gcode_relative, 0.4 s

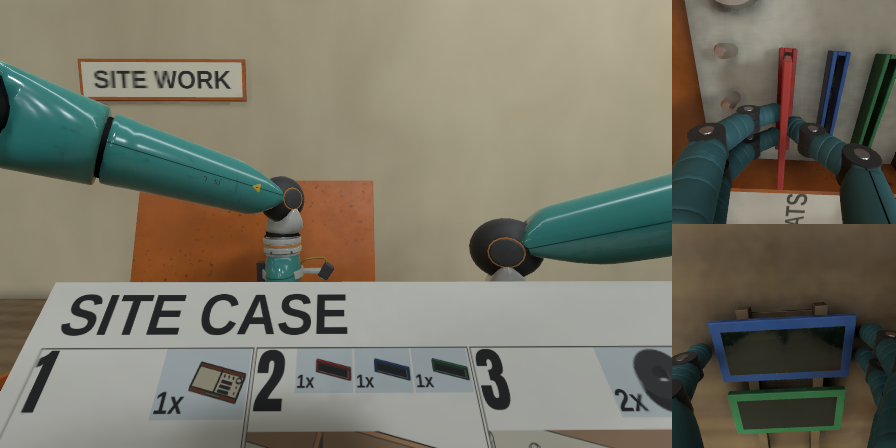R 468 -199 20, -1 1 -100, -1 100 1, 122, tips 0 -70 145, 12 69 146, -12 69 147. L 566 87 80, 0 0 -100, -100 -1 0, 0, tips 0 9 145, 12 -9 146, -12 -9 146. Base. Head 0 5. Camera 200 0 307, 100 0 -9, 0 -100 0

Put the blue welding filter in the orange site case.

T1 G91 G1 X0.0 Y0.0 Z0.0 A0.0 B0.0 C0.0 S122.9
T2 G91 G1 X-0.2 Y-1.1 Z-6.2 A0.0 B0.0 C0.0 S0.0
